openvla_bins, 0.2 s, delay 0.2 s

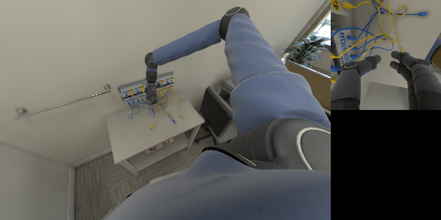R -125 -80 945, -13 63 77, 53 70 -48, 25, tips 0 -24 177, 15 23 178, -15 23 178. Base. Head -27 51. Camera 925, 0 -63 -78

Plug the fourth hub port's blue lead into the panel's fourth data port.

157 143 134 130 94 79 40 128 128 128 128 128 128 128 128 128 128 128 128 128 128
